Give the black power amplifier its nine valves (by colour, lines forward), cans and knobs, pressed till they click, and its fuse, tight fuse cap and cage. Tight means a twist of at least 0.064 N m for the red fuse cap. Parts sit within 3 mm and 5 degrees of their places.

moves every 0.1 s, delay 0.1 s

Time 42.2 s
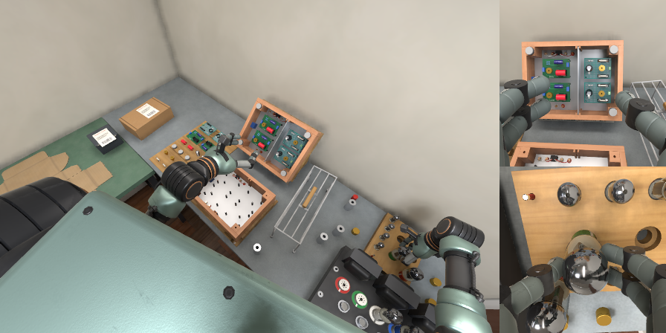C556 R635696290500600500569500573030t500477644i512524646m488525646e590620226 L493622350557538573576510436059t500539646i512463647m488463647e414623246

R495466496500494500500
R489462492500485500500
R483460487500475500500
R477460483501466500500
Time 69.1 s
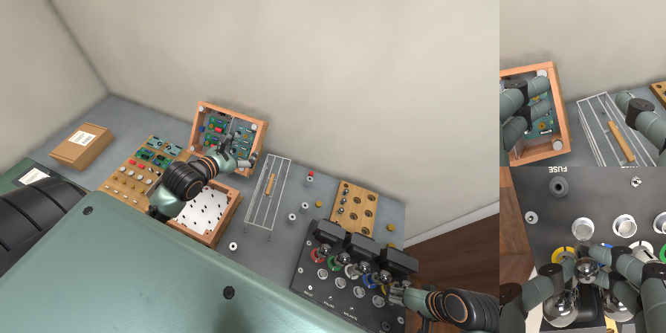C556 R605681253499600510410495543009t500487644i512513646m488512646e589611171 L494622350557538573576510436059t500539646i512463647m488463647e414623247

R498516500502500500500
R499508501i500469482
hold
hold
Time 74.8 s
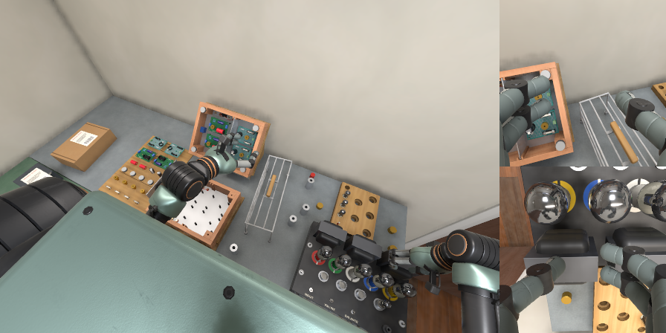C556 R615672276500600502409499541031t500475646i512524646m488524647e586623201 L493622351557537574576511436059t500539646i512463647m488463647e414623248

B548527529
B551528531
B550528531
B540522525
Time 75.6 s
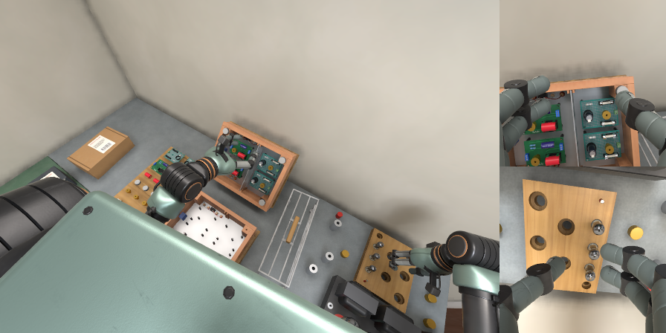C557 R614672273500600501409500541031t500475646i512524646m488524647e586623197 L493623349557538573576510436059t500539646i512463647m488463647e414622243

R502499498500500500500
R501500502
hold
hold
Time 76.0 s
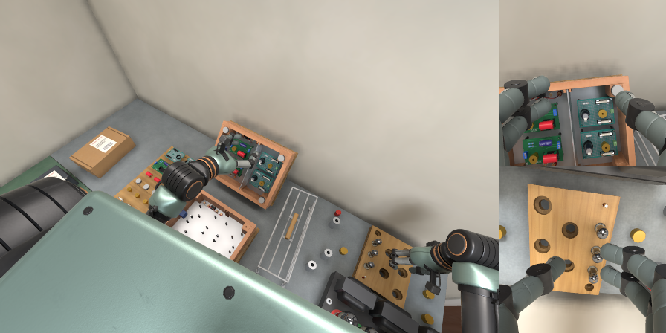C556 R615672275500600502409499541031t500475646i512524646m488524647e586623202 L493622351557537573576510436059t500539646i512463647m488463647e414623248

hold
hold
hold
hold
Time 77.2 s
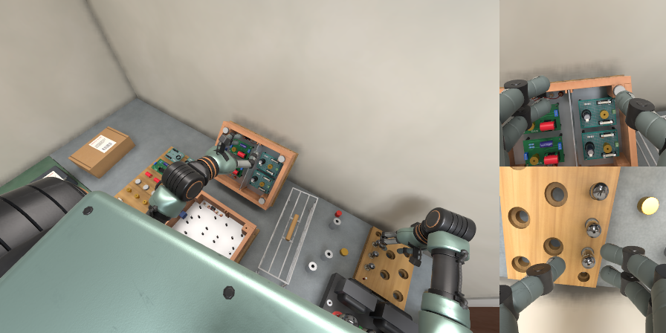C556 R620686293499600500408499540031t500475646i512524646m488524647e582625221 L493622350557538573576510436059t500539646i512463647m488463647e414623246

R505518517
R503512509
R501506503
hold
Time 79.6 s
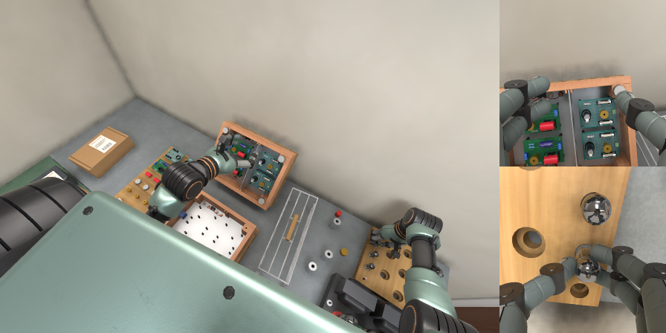C556 R623706300500600500408500540009t500488644i512515646m488514646e582621237 L493622350557538573576510436059t500539646i512463647m488463647e414623246

Rt500535476
hold
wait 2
R500490499
R500480499
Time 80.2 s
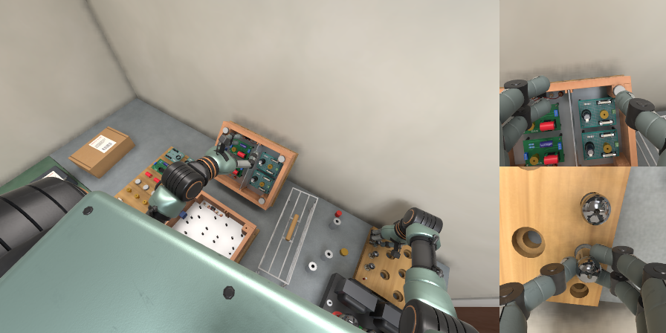C556 R623706300500600500408500540009t500488644i512515646m488514646e582621237 L493622350557538573576510436059t500539646i512463647m488463647e414623246

R498471493500499500500
R495466486
R493464477500498500500
R491463470500498500500
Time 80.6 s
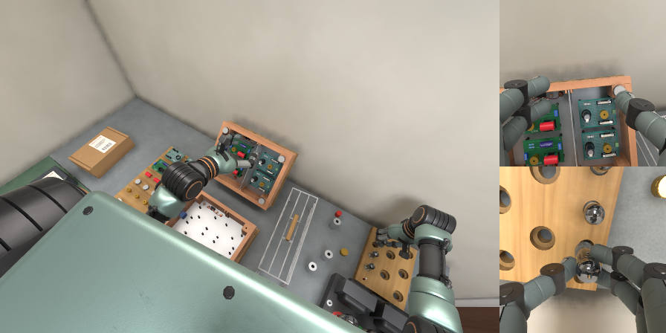C556 R622694297501600500408500539009t500488644i512515646m488514646e581623230 L493622350557538573576510436059t500539646i512463647m488463647e414623246

R488464463500498501500
R486464458499497501500
R486466455499497501500
R486470456499497501500
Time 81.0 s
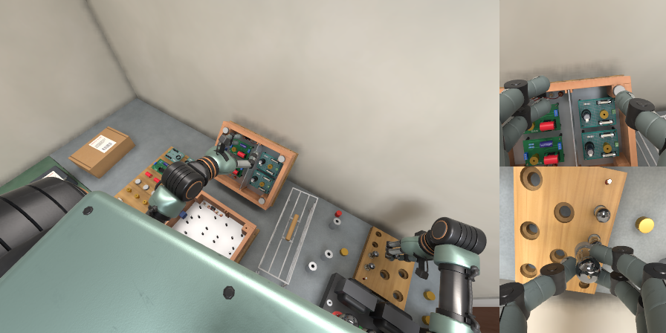C556 R617679282500600500407500536009t500488644i512515646m488514646e582626212 L493622350557538573576510436059t500539646i512463647m488463647e414623246

R487474460499497501500
R489480467
R492486476499498501500t500534477i500468482m500468482
R494491484
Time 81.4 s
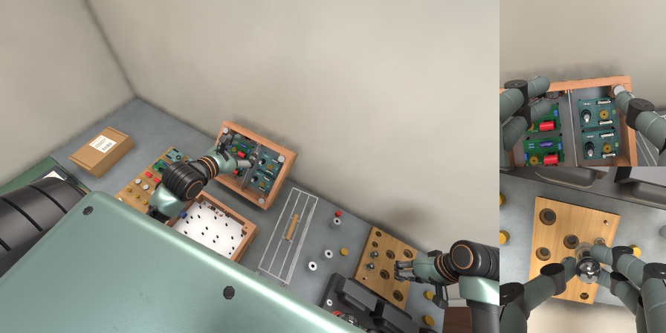C556 R612669267500600499405500532009t500488644i512514646m488514646e588621193 L494622350557538573576510436059t500539646i512463647m488463647e414623247

R497495492
hold
hold
B500500499
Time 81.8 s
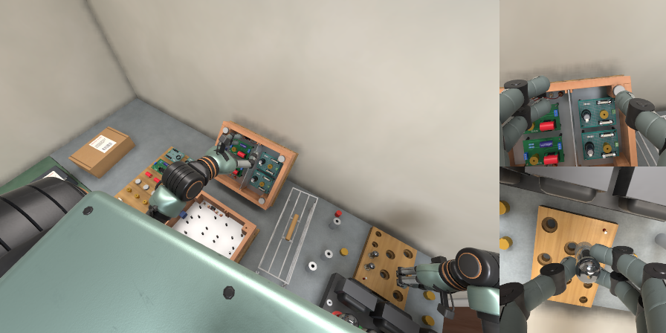C556 R611668264499600499405500531009t500488644i512514646m488514646e591618188 L493622350557538573576510436059t500539646i512463647m488463647e414623247

B496500489
B490500472
B484500456
B483500452
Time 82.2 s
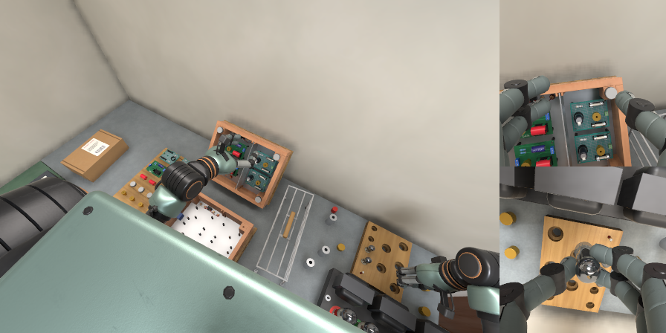C557 R611668263499600498405500531009t500488644i512514646m488514646e591618189 L493623350557538573576510436059t500539646i512463647m488463647e414623244

R499498496 B485500459
B492500477
hold
hold
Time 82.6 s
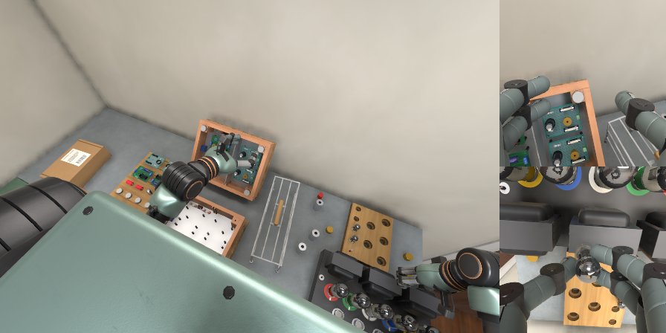C556 R611667265499600499405500531009t500488644i512514646m488514646e591618191 L494622351557537574576510436059t500539646i512463647m488463647e415623249

hold
hold
hold
hold
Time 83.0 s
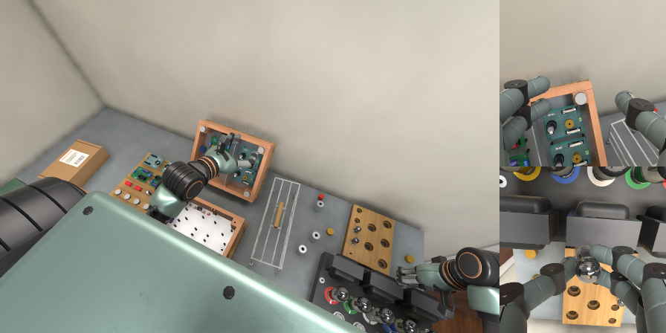C557 R611668263499600498405500531009t500488644i512514646m488514646e590618187 L493623350557538573576510436059t500539646i512463647m488463647e414623246

hold
hold
hold
R497498492
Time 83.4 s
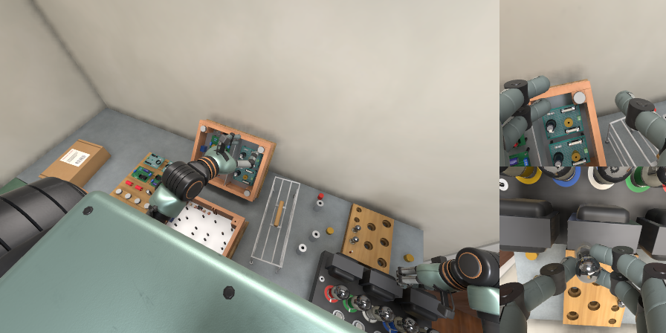C556 R611668264499600499405500531009t500488644i512514646m488514646e591618189 L494622350557538573576510436059t500539646i512463647m488463647e414623247

R493496481500499500500t500534478i500467481
R488493469
R484492460500498500500
R483493459499498500500
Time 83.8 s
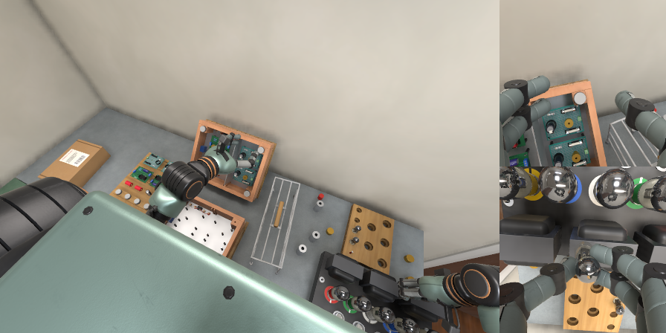C556 R608666254500600499405500530009t500488644i512514646m488514646e595612179 L493622350557538573576510436059t500539646i512463647m488463647e414623246

R483495461498498500500
R483503464498498500500
R484513469498498501500
R487526473500498503500
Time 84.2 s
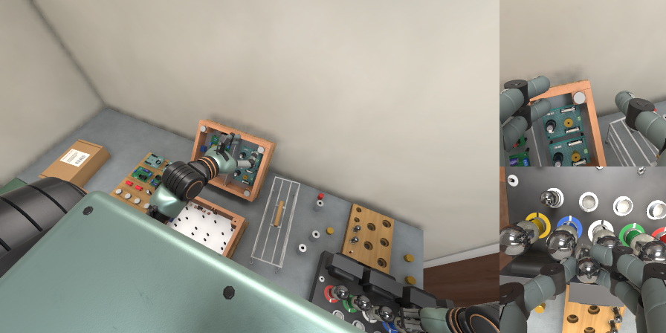C556 R601666239500600496404501527009t500488644i512514646m488514646e607590165 L493622350557538573576510436059t500539646i512463647m488463647e414623247

R490535476503499504500
R494537482504500504500
R496534489504500504500
R498527495
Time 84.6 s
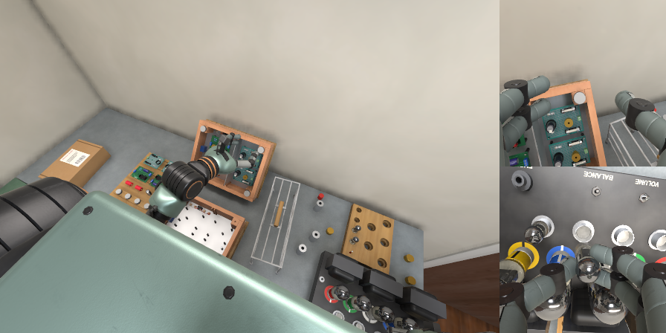C556 R598680230495600500404495526009t500488644i512514646m488514646e602588159 L493622350557538573576510436059t500539646i512463647m488463647e414623247

R499519498501500501500
R499509500
hold
hold
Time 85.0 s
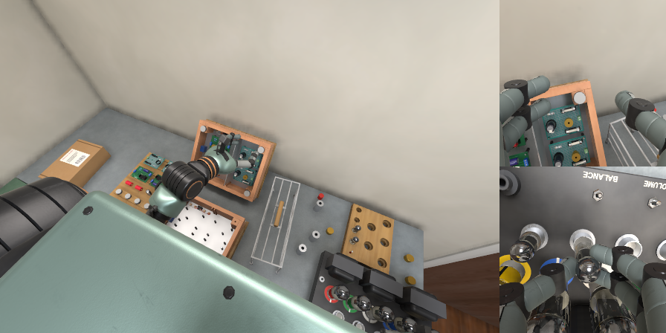C556 R597687229493600501404493526009t500488644i512514646m488514646e593595157 L494622350557538573576510436059t500539646i512463647m488463647e414623247

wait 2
R499501499t500533479m500468481
R499503499501500501500
R499505499
R499505500
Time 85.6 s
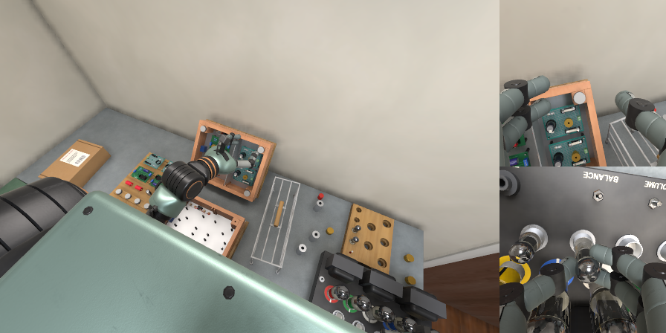C556 R597688229493600502404492526009t500488644i512514646m488513646e593596157 L494622350557538573576510436059t500539646i512463647m488463647e414623247

R499505500
R500505500
R500507500
R499509500
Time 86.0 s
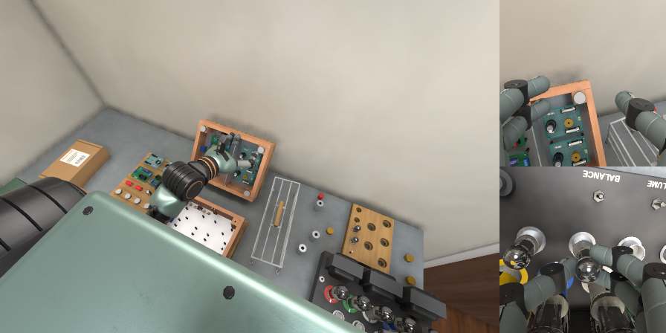C556 R597690229492600502404492526009t500488644i512514646m488513646e590598157 L493622350557538573576510436059t500539646i512463647m488463647e414623247

R499509500
R499510500
R499510499
R499510500
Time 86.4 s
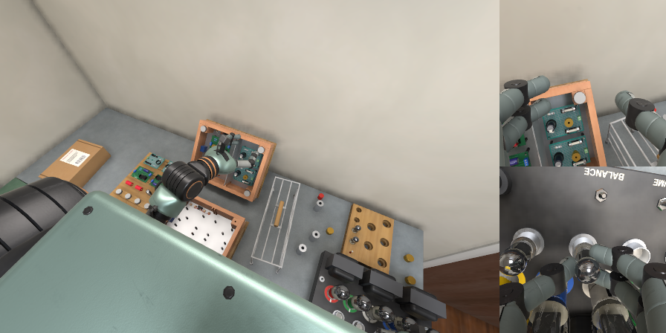C556 R598693230492600502404492526009t500488644i512514646m488513646e587601158 L494622350557537573576510436059t500539646i512463647m488463647e415623247

R500511499t500536475i500470484m500470484
R500512499
R500512499
hold
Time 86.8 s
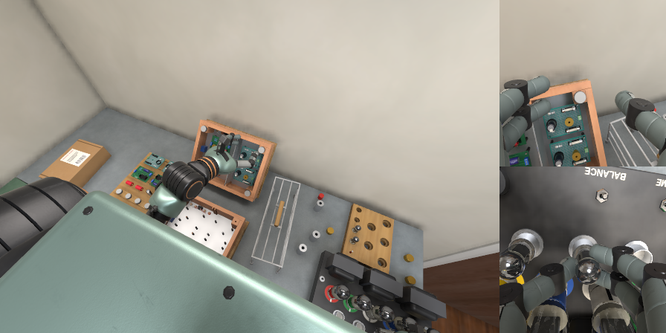C556 R598694230493600502404492526008t500488643i512514645m488513645e587602159 L494622351557537573576510436059t500539646i512463647m488463647e415623247

R500512499
hold
Rt500528484i500476489m500477489
R500508499t500510496i500491497m500491497
R500505499t500499500i500501500m500501500
R500502500t500498500i500502500m500502500
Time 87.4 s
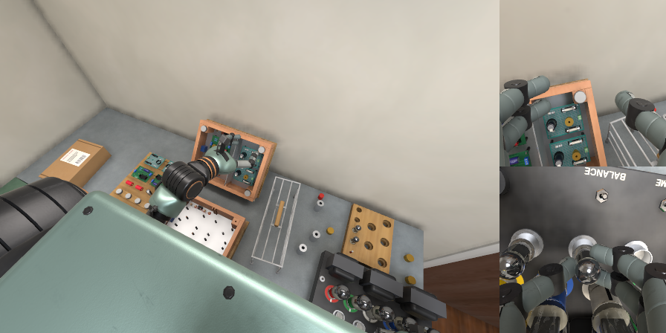C556 R598694230492600502404492526010t500487643i512515646m488514646e587602159 L494622350557537573576510436059t500539646i512463647m488463647e415623247

R500500500t500498500i500503500m500503500
Rt500497500i500503500m500503500
R499498499 L499499499
Rm500502500
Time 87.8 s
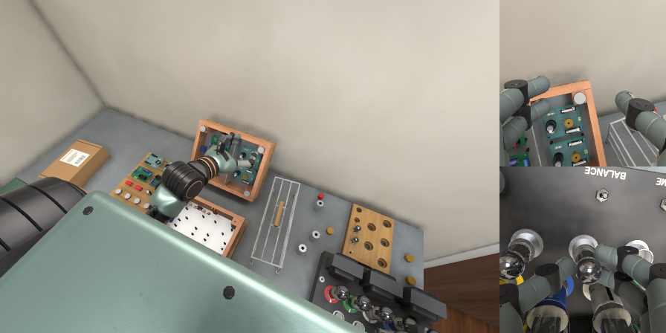C556 R597694229492600502404492526017t500484644i512519646m488517646e586602158 L493622350557538573576510436059t500539646i512463647m488463647e414623247

R499497499500500499500m500501500
R499491500499500498500
R499483500499500496500t500498501m500502501
R499474501499500495500t500496502i500501501
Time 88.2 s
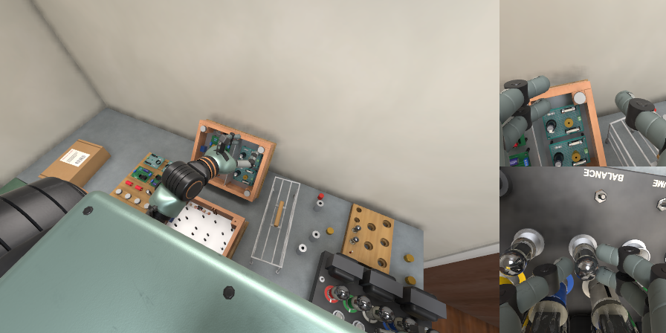C556 R597691229494600502404494526019t500483644i512519646m488519646e587601158 L493622350557538573576510436059t500539646i512463647m488463647e414623247

R498468501499499495500t500493502i500504501m500505501
R495463507499497497500m500504500
R492463513500496500500i500503500
R493470523500496501500
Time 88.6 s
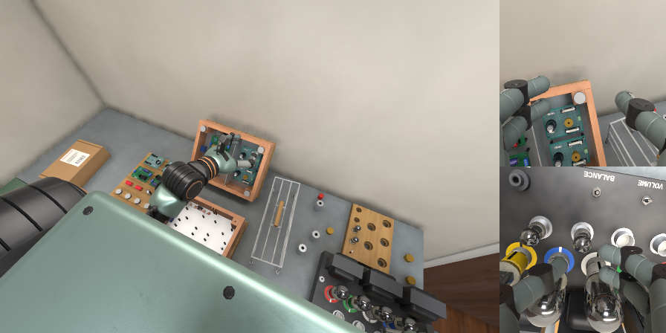C556 R596678231500600500403500524029t500476646i512523647m488523647e596592157 L493622350557538573576510436059t500539646i512463647m488463647e414623247

R496478530500497501500t500499500
R499487536500498500500
R502495538
R504502542
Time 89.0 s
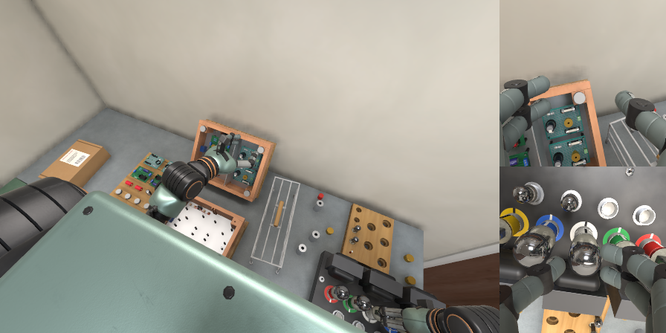C556 R595670244499600501402499520031t500475646i512524647m488524646e593601163 L493622350557538573576510436059t500539646i512463647m488463647e414623247

R506506547500501500500
R508511553
R509514557500501499500
R509516561500502499500
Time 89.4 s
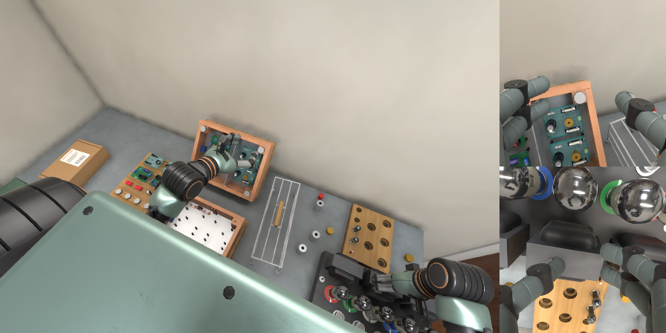C556 R598674264498600501402498521031t500475646i512524647m488524646e577623185 L493622350557538573576510436059t500539646i512463647m488463647e414623247

R509517559500502499500
R510518559500502499500
R510519557500502499500
R510520555501502499500
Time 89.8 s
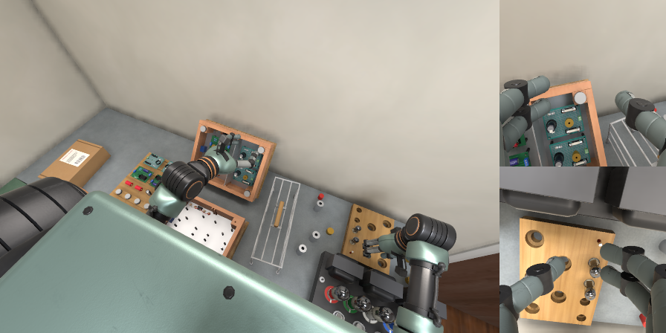C556 R602681289499600499403499523031t500475646i512524647m488524646e569629214 L494622350557538573576510436059t500539646i512463647m488463647e414623246

R509520550501502499500
R508518542
R506516533
R504514522501501500500
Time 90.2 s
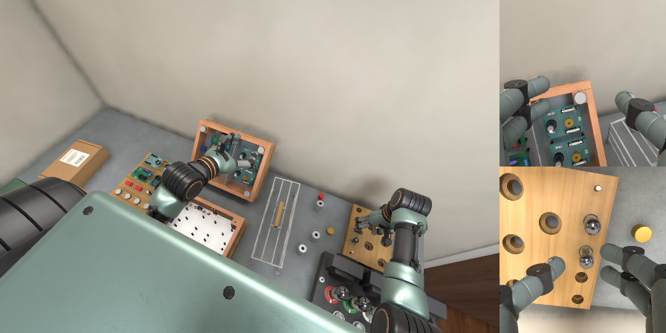C556 R605689309499600500403499525031t500475646i512524647m488524646e570625236 L493622350557538573576510436059t500539646i512463647m488463647e414623246

R503511513
R501506505
hold
hold
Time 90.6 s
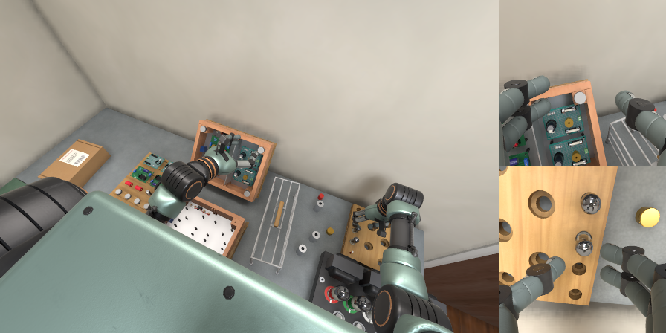C556 R606693314499600500403499526031t500475646i512524647m488524646e572621243 L493622350557538573576510436059t500539646i512463647m488463647e414623246

hold
hold
R501505499500500499500
R501511500
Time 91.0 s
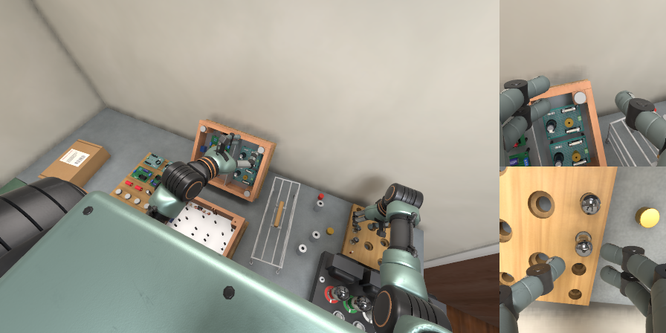C556 R606694314499600500403499526031t500475646i512524647m488524646e572621243 L493622350557538573576510436059t500539646i512463647m488463647e414623246

R500517500
R500521499
R500521498
R500516499500501499500t500505500i500496500m500496500
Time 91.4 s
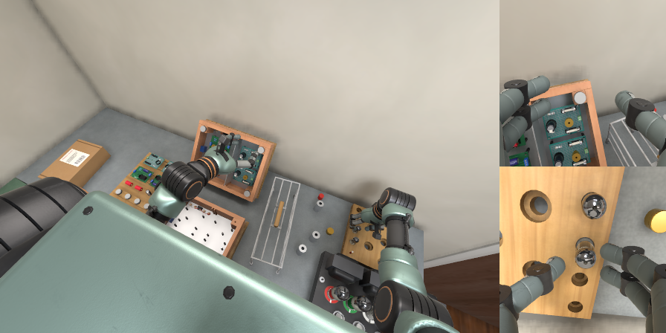C556 R607702314500600500403500526031t500475646i512524647m488524646e572620245 L493622350557538573576510436059t500539646i512463647m488463647e414623246

R500511499i500495500m500495500
R499507499500500500500t500505500i500495500
R500502499t500505500i500495500m500495500
Rt500505500i500495500m500495500
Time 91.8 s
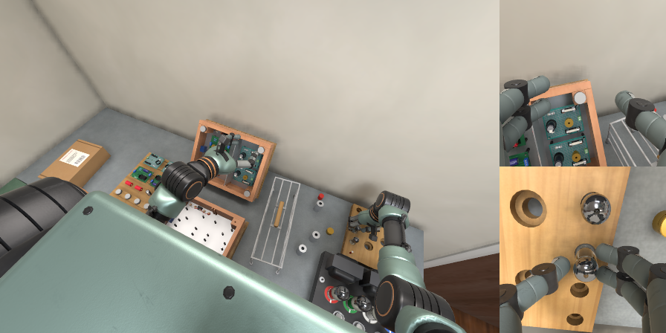C556 R606706314500600500404500526022t500480646i512519647m488519646e573619247 L493622350557538573576510436059t500539646i512463647m488463647e414623246

Rt500505500i500495500m500495500
Rt500505500i500495500m500495500
Rt500507497i500495498m500495498
Rt500522488i500483492m500483492
Rt500535477i500473485m500473485
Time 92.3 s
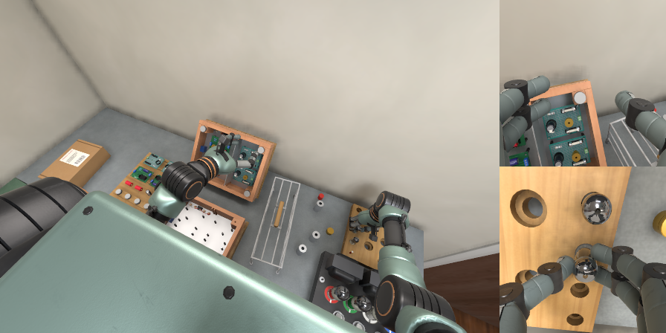C556 R607706314500600500404500526014t500485646i512515647m488515647e573619248 L493622350557538573576510436059t500539646i512463647m488463647e414623246

Rt500537474i500470483m500470483
Rt500536475i500470484m500470484
Rt500535476
hold
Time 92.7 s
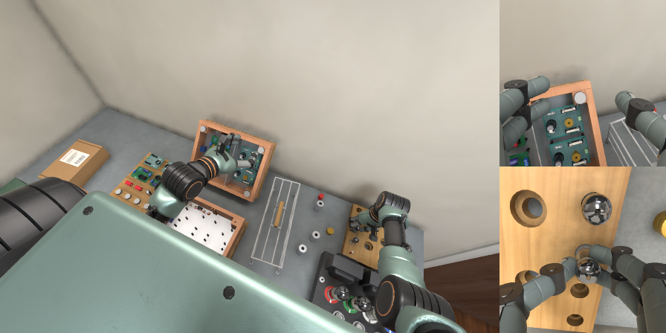C556 R607706314500600500404500526009t500488644i512514646m488514646e573619247 L493622350557538573576510436059t500539646i512463647m488463647e414623246

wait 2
R500490499
R500480498
R498471493
R495465487499500500500
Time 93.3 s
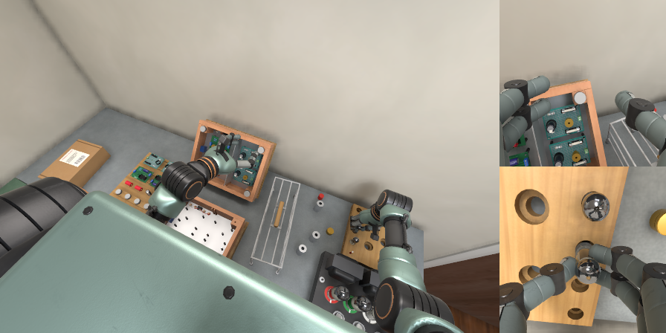C556 R607702314500600500404500526009t500488644i512514646m488514646e572620246 L493622350557538573576510436059t500539646i512463647m488463647e414623246

R493461479499500501500
R492462473
R491463465499500501500
R490464461
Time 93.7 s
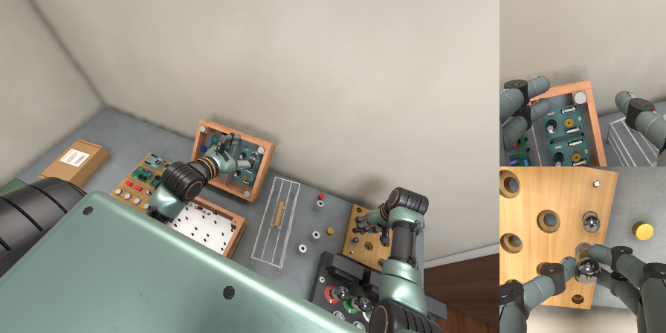C556 R604688307500600500404500526009t500488644i512514646m488514646e569625235 L493622350557538573576510436059t500539646i512463647m488463647e414623246

R488465455
R487468451500499501500
R487471446501499501500
R486475443
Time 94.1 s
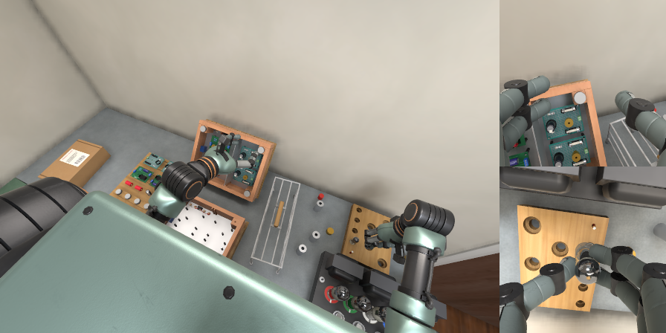C556 R600673289500600499403500526009t500488644i512514646m488514646e567629218 L493622350557538573576510436059t500539646i512463647m488463647e414623246

R485480441
R484484439500499501500
R484490441
R484496443
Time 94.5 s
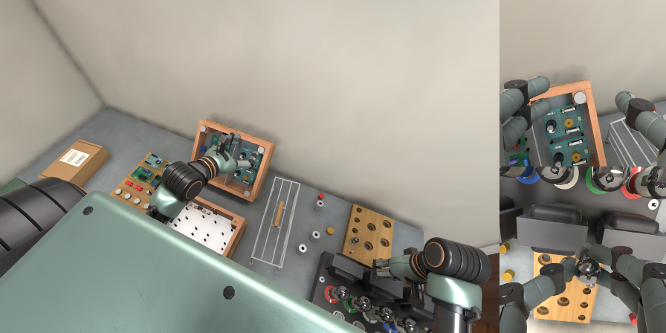C556 R594665265499600501403499525009t500488644i512514646m488514646e572626191 L493622350557538573576510436059t500539646i512463647m488463647e414623247

R483505449499500502500
R483515458499500503500
R485528467500501503500
R487537473
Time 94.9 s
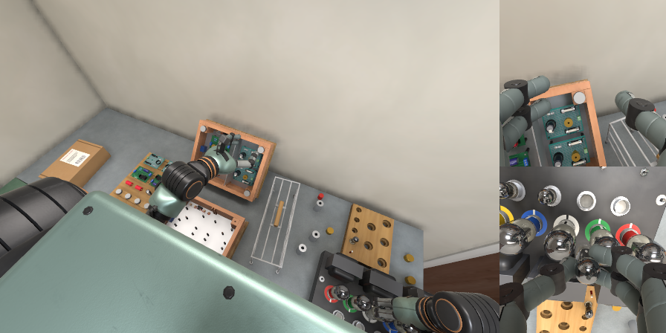C556 R587666245497600500403497525009t500488644i512514646m488514646e582611166 L493622350557537573576510436059t500539646i512463647m488463647e414623247

R491539482501501501500
R494535490501501501500
R497526495t500534477i500469483m500470483
R498518498
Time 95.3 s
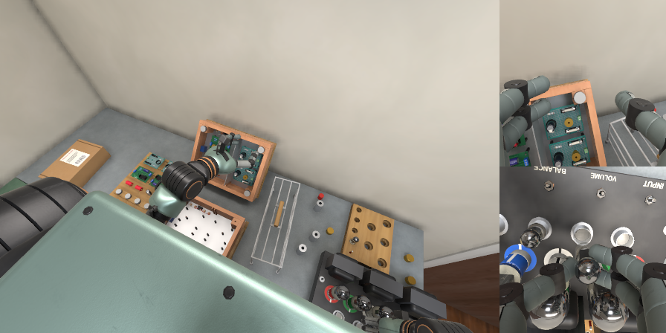C556 R583682236495600501404495526009t500488644i512514646m488514646e573609159 L494622350557538573576510436059t500539646i512463647m488463647e414623247

R499510499
R500503500
hold
hold
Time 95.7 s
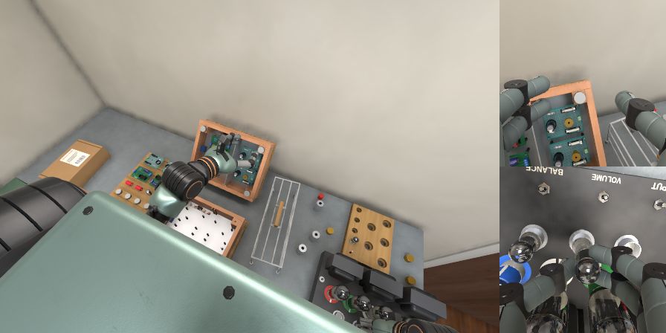C556 R583687236495600501404495526009t500488644i512514646m488514646e568611160 L493622350557538573576510436059t500539646i512463647m488463647e414623247

hold
hold
R500499500
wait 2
R500501500
R501503500
R501506500
R500507499
